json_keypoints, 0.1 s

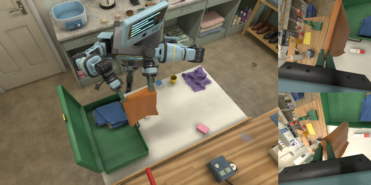R 645 -16 373, 47 50 -73, -62 -40 -68, 13. L 558 127 372, 68 14 -72, -62 -41 -67, 7. Base. Camera 1205 150 1240, -58 -8 -81, -10 99 -3
{"right": {"points": [589.1, -76.0, 460.6, 655.4, -8.8, 384.7, 634.8, -22.2, 362.1]}, "left": {"points": [476.6, 110.4, 457.9, 550.2, 121.1, 362.7, 566.7, 132.2, 380.5]}, "base": [0.0, 0.0, 0.000]}

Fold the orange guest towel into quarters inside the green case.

{"right": {"points": [590.0, -76.5, 459.7, 654.2, -11.4, 380.9, 637.8, -22.1, 363.1]}, "left": {"points": [476.9, 111.1, 457.3, 550.4, 122.3, 362.3, 566.4, 133.1, 379.4]}, "base": [0.0, 0.7, -0.036]}
